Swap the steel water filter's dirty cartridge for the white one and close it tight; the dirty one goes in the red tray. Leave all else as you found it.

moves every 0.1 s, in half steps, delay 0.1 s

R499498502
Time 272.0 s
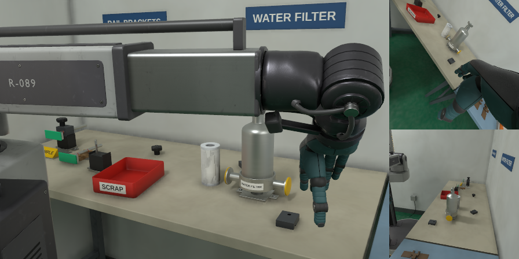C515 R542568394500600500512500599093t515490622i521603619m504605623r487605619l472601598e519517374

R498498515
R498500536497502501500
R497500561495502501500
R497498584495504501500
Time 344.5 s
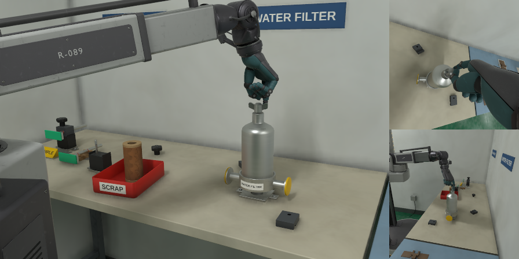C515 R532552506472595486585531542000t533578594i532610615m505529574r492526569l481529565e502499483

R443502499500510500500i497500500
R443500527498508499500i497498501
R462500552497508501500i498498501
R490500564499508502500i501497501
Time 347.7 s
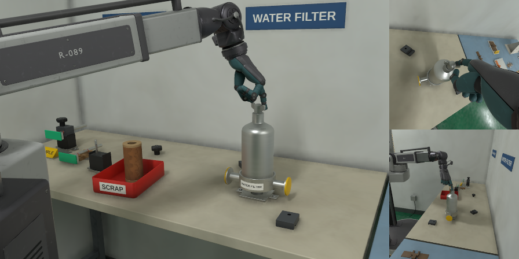C515 R526554508470595496594530515000t533578594i537622608m505529574r492526569l481529565e495500487

R491502492i487477511
Ri486477511
R489506491i485475511
R484506491i485474511
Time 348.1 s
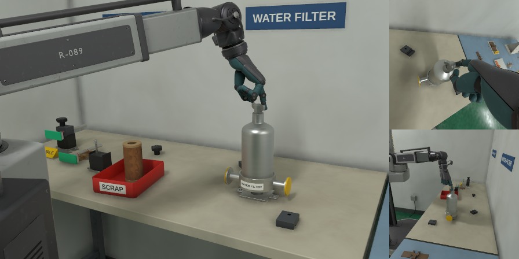C515 R526554508471596496594530515000t533578594i536621609m505529574r492526569l481529565e495500487

R478506490i485473511
R471506490i485471511
R467506490i485469512
R465506493i485466513
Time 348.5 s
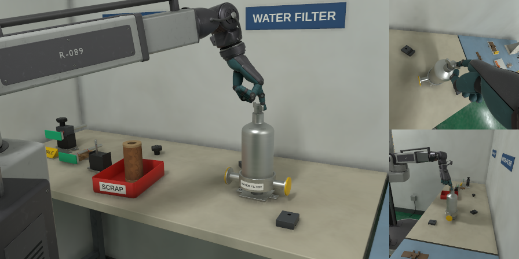C515 R524554508471596496595529515000t533578594i532624607m505529574r492526569l481529565e492500487

R464504495i486460514
R464504495i488456516
Ri490452517
Ri490450518
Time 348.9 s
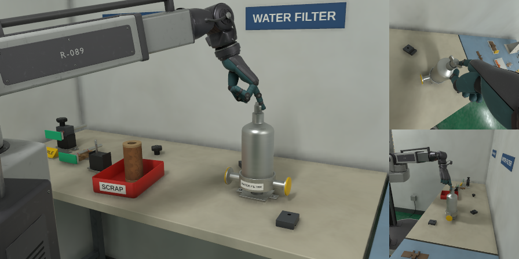C515 R522554508471596496595529514000t533578594i527631602m505529574r492526569l481529565e490500487

hold
R477504491i491449519
R486502492i492451520
R501500494i492449519
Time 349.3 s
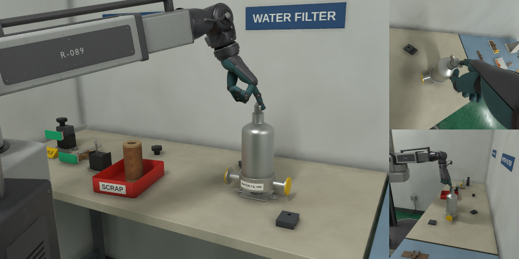C515 R521554508471596496594530514000t533578594i526631602m505529574r492526569l481529565e490500488

R516498496i493452519
R524498495i493455515
R524490495i494461510
R516474496i495467506
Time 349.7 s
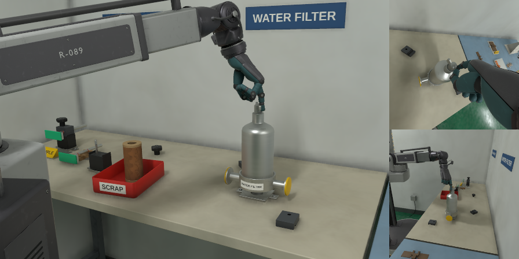C515 R527553509470595496594530514000t533578594i525611615m505529574r492526569l481529565e495499489

R506450497i499472503
R493424496i500481502
R478416490i503505500
R462424478i504519498
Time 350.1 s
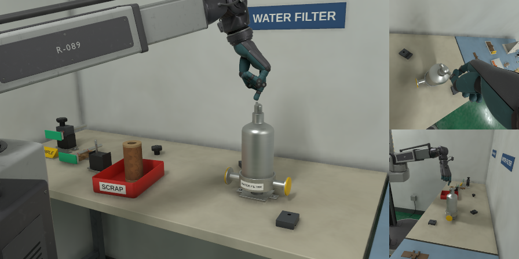C515 R529543507470595496594531513000t533578595i521581621m505529574r492526569l481529565e498491488

R454440471i505519497
R460460477i505513497
R475478488i504511497
R490490497i503509497
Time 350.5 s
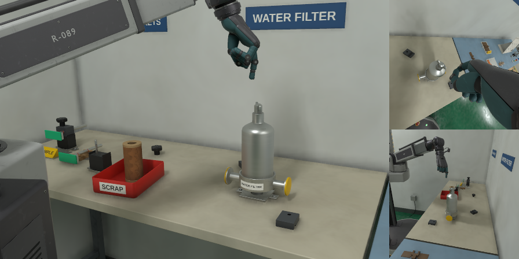C515 R521529502470595496594530513000t533578595i526601619m505529574r492526569l481529565e491480483

hold
hold
hold
Rt500499501
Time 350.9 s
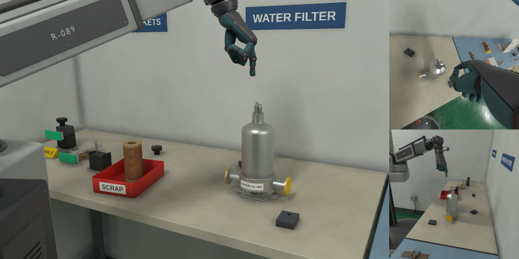C515 R520528501469595496594531513000t533578595i529610616m505529574r492526569l481529565e490479482

Rt499486513i498499501m500503511r500500503
Rt494460526i495496502m500517532r499504523l500502512
Rt489435527i493494503m499553547r496536550l496520534
Rt487431515m500568536r496570546l491552538
Rt487448502m499551517r497567526l491565521
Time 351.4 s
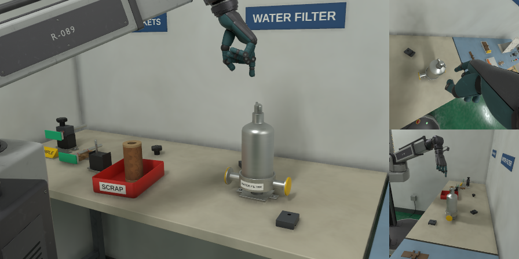C515 R520528501469595496594531513038t525530623i523605618m506561617r489543608l478538590e490479482

Rm499529501r499544503l496552501
Rm499513498r500519496l500523495
Rl501508497
Rl500504498
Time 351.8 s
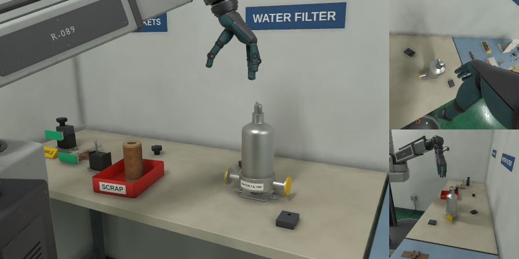C515 R520528501469595496594531513093t515491622i522604619m504604623r487603620l472598600e490479482

hold
Rr500501500
hold
hold
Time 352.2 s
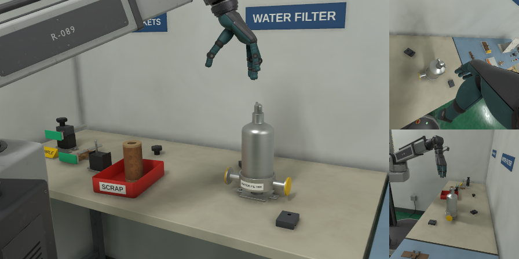C515 R520528501469595496594531513093t515490622i522604619m504605623r487605619l472601599e490479482

hold
hold
hold
hold
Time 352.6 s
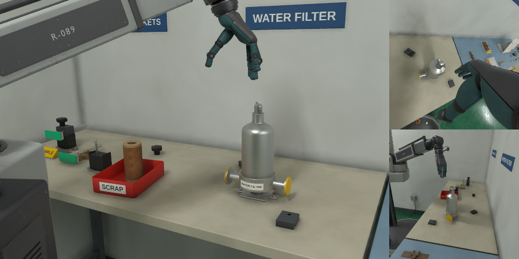C515 R520528501469595496594531513093t515490622i522604619m504605623r487606619l472601599e490479482

hold
hold
hold
hold
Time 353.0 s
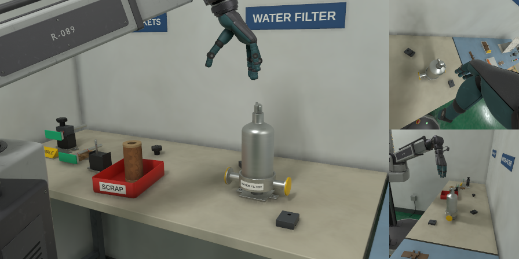C515 R520528501469595496594531513093t515490622i522604619m504605623r487606619l472601599e490479482

done
